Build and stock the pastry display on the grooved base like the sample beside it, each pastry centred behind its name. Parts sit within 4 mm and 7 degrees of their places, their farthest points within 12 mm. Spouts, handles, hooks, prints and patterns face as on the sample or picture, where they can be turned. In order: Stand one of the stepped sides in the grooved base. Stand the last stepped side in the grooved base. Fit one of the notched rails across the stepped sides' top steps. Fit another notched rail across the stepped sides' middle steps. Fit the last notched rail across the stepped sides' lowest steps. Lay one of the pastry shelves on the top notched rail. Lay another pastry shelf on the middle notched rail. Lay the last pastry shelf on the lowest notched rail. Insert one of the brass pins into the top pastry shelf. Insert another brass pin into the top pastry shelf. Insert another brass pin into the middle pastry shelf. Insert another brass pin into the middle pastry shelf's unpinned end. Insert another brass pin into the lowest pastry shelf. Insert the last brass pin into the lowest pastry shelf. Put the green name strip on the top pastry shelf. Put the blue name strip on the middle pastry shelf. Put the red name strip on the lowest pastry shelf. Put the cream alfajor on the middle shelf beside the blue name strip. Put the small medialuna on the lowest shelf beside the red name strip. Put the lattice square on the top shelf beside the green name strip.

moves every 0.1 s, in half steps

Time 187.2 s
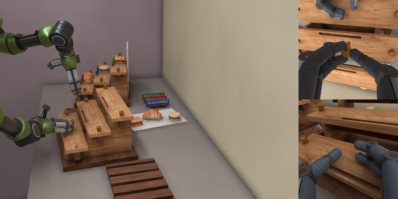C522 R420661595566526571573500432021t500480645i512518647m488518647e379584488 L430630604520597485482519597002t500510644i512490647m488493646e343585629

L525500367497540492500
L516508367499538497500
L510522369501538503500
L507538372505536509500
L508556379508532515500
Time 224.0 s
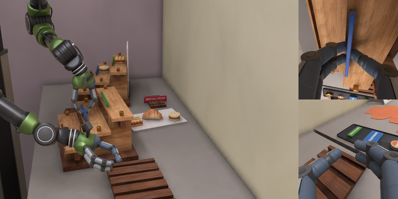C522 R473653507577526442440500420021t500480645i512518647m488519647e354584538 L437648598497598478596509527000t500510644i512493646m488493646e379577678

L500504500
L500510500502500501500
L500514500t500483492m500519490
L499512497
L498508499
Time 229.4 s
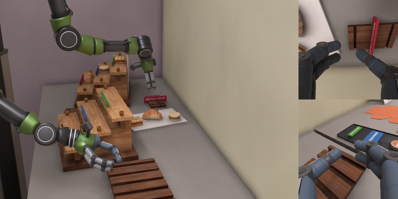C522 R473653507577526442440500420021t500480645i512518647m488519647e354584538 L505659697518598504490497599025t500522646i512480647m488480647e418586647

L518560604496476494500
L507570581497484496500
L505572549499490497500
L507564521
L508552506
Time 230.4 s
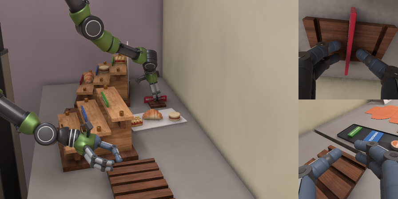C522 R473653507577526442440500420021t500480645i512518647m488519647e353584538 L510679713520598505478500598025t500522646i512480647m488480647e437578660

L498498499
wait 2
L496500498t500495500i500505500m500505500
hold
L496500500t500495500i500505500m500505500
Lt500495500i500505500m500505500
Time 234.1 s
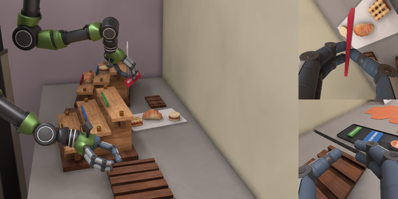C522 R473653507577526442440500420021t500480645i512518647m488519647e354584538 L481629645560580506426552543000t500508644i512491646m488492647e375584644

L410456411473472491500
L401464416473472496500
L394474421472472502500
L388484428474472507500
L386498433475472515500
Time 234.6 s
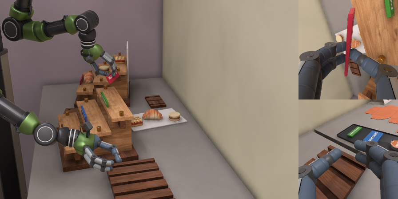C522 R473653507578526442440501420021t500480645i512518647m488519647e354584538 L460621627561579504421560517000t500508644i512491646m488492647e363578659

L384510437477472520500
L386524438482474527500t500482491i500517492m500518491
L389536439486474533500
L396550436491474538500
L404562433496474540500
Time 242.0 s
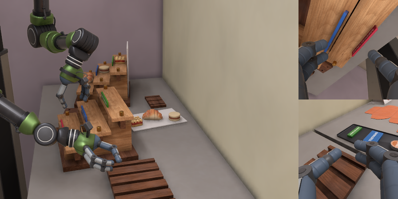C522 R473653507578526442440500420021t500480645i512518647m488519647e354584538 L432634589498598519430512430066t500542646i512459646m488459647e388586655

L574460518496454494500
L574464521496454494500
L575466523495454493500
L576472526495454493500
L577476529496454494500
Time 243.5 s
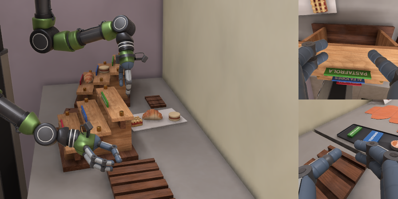C522 R473653507577526442440500420021t500480645i512518647m488519647e354584538 L480629610495600507526508404066t500542646i512459646m488459647e395588642

L569538549502454496500
L568544553502454496500
L569546556502454496500
L568548557502454496500
L565550558502454496500
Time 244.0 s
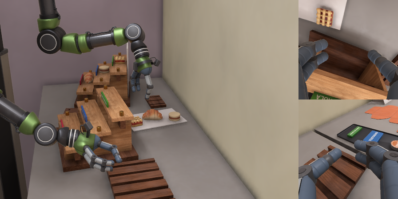C522 R473653507577526442440500420021t500480645i512518647m488519647e354584538 L495639621494600506557508418066t500542646i512459646m488459647e402588641

L564550560502454496500
L564550560502454496500
L565550563502452496500
L565548563502452496500
L565544563501454494500
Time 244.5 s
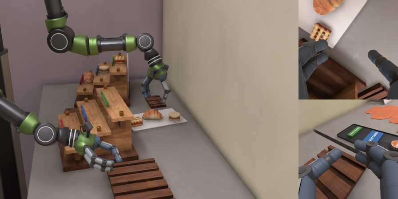C522 R473653507577526442440500420021t500480645i512518647m488519647e354584538 L509650634494600505582508443066t500542646i512459646m488459647e411587641

L563540562501454494500
L563536562499454493500
L563534562499454493500
L564532560497454492500
L562532559496456494500
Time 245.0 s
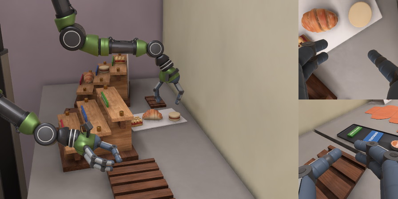C522 R473653507577526442440500420021t500480645i512518647m488519647e353584538 L523658647497600501596504473066t500542646i512459646m488459647e423585643

L557530557496458494500
L549528551498464495500
L536522540500470496500
L524516529502480496500
L512508517501488498500
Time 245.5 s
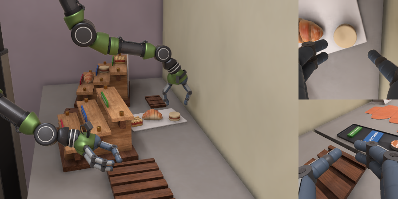C522 R473653507577526442440500420021t500480645i512518647m488519647e353584538 L533664657499600500600501496066t500542646i512459646m488459647e433582646

hold
hold
hold
L493514501501500498500
L488530503
L483548503
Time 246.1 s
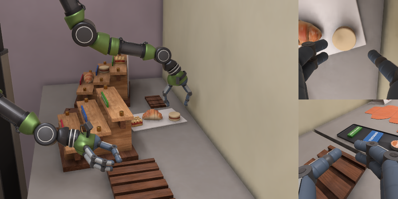C522 R473653507577526442440500420021t500480645i512518647m488519647e353584538 L532666657500600500600500498066t500542646i512459646m488459647e434582646

L486554502
L491556500
L496552500
L497548501
L500540500
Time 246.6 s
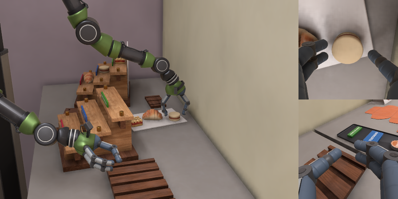C522 R473653507577526442440500420021t500480645i512518647m488519647e353584538 L531678658500600500600500498066t500542646i512459646m488459647e439580647

L497526501
hold
hold
hold
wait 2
Lt500495500i500505500m500505500
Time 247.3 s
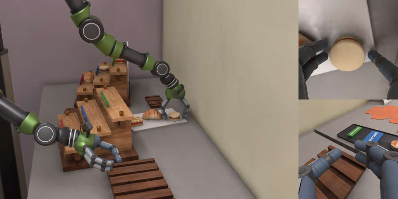C522 R473653507577526442440500420021t500480645i512518647m488519647e353584538 L531681658500600500600500498066t500542646i512459646m488459647e441578647

hold
Lt500495500i500505500m500505500
L498498499t500495500i500505500m500505500
Lt500495500i500505500m500505500
Lt500495500i500505500m500505500
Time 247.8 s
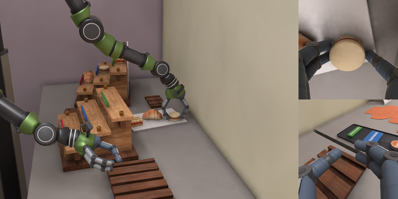C522 R473653507577526442440500420021t500480645i512518647m488519647e353584538 L531681658500600500600500498051t500534646i512466647m488466647e441578647

Lt500495500i500505500m500505500
Lt500499500i500505500m500501500
Lt500497499i500502499m500502499
hold
Lt500496499i500501500m500503500
hold
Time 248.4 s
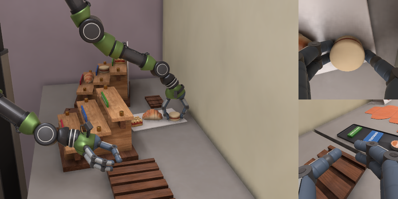C522 R473653507577526442440500420021t500480645i512518647m488519647e353584538 L531681658500600500600500498047t500532645i512468646m488468647e441578647

Li500502500m500503500
hold
hold
L498484499
L498470499
L498454499
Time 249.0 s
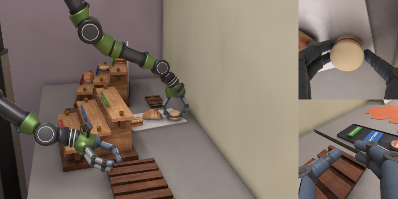C522 R473653507577526442440500420021t500480645i512518647m488519647e353584538 L531679658500600500600500498046t500531645i512469647m488468647e440579647

L496446498
L485438486501506498500
L471434473501512498500
L446430456501520498500
L429426445500526500500
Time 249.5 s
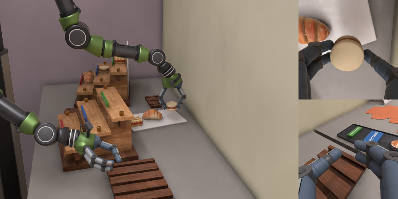C522 R473653507577526442440500420021t500480645i512518647m488519647e353584538 L526665653501600500599499490046t500531645i512469647m488469647e427584644

L414424438500530500500
L409424436500532500500
L408422433500536500500
L408422433500538500500
L411420432500540500500
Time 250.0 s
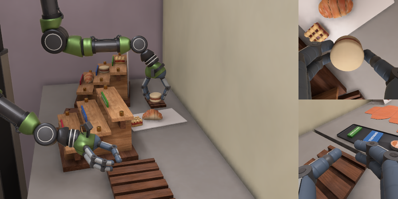C522 R473653507577526442440500420021t500480645i512518647m488519647e353584538 L507649639502600501594498466045t500531645i512469647m488469647e405588641

L411422432497540501500
L410422434497540501500
L407424435497540501500
L404426437500538500500
L398432439500538500500
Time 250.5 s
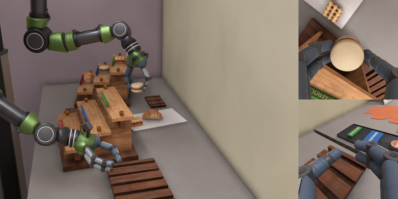C522 R473653507577526442440500420021t500480645i512518647m488519647e354584538 L487633625502600500580498440045t500531645i512469647m488469647e388587642

L394438439499538502500
L391444440499538502500
L389454441499540502500
L386466442499542502500
L388486443498544504500
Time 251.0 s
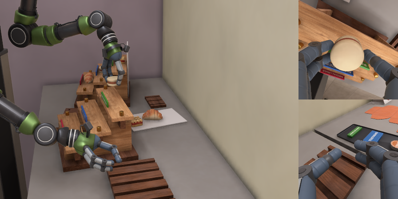C522 R473653507577526442440500420021t500480645i512518647m488519647e354584538 L464622613502600500559499420045t500531645i512469647m488469647e372583648

L395508442498546504500
L410540443498544504500
L427570444498542504500
L452590457501534503500
L473594469502524501500
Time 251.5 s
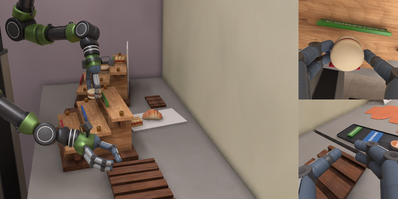C522 R473653507577526442440500420021t500480645i512518647m488519647e354584538 L447634602500600500533500406045t500531645i512469647m488469647e366579659

L488578483500512500500
L495558491
L499532497
hold
L500504500
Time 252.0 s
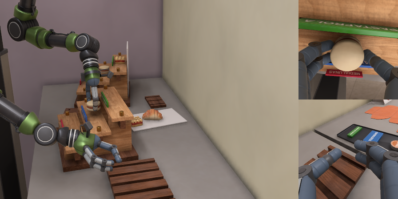C522 R473653507577526442440500420021t500480645i512518647m488519647e354584538 L447643600500600500530500405045t500531645i512469647m488469647e367580660

hold
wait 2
L498506499
L498514499
L498522499
L498524499
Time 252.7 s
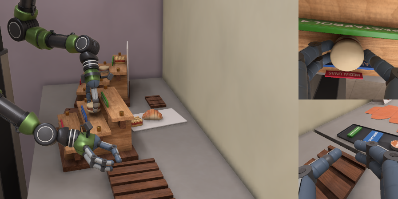C522 R473653507577526442440500420021t500480645i512518647m488519647e354584538 L446646600500600500530500405045t500531645i512469647m488469647e368580660

L498524499
L497522501
L499516502
hold
L500502500
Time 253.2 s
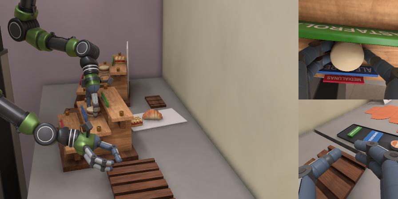C522 R473653507577526442440500420021t500480645i512518647m488519647e354584538 L446650600500600500530500405045t500531645i512469646m488469647e368580660

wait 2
Lt500499500m500501500
Lt500499500i500500501m500500501
Lt500502500i500498500m500498500
Lt500503500i500497500m500497500
Lt500505500i500496500m500496500
Lt500508500i500493500m500493500
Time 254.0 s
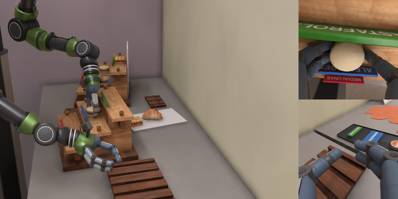C522 R473653507577526442440500420021t500480645i512518647m488519647e354584538 L446650600500600500530500405051t500534645i512466647m488466647e368580660

hold
hold
hold
hold
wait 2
L500484500t500508500i500492500m500492500
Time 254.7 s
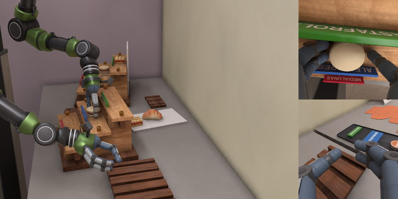C522 R473653507577526442440500420021t500480645i512518647m488519647e354584538 L446650600500600500530500405063t500541645i512460647m488460647e368580660

L500466500t500517500i500483500m500483500
L498440504500498500500t500519500i500481500m500481499
L500422509499494497500
L504408520494484495500
L511404532493474492500
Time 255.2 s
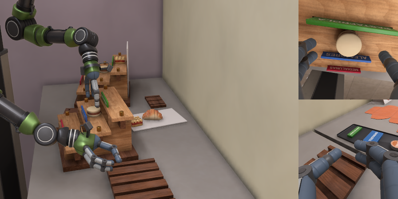C522 R473653507577526442440500420021t500480645i512518647m488519647e354584538 L447636602502600498535497406103t500561645i512441647m488441646e365579661

L531416542492466489500m500499500
L552438548495460487500
L576466550497456488500
L593486552499454488500
L605502558501454489500
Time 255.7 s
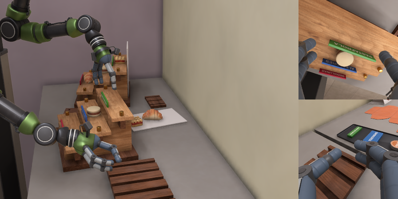C522 R473653507578526442440501420021t500480645i512518647m488519647e354584538 L461625612511599496561490421104t500561645i512441647m488440646e361578654

L610512562502454492500
L608518571502454492500
L605522576501454494500
L595526584500454496500
L584530588499454497500
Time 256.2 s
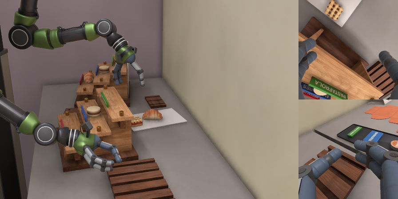C522 R473653507577526442440500420021t500480645i512518647m488519647e354584538 L483630627516599501583487446104t500561645i512441647m488440646e373584644

L572544591500454500500
L561558590498454504500
L552578585496456507500
L546592580495460511500
L546602574496466513500
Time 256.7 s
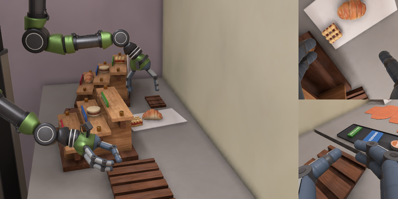C522 R473653507577526442440500420021t500480645i512518647m488519647e354584538 L496645646510599502597491476104t500561645i512441647m488440646e386587640

L547604568496470513500
L549594559496474513500
L549582551497478512500
L541560540498482508500
L531540528499488506500
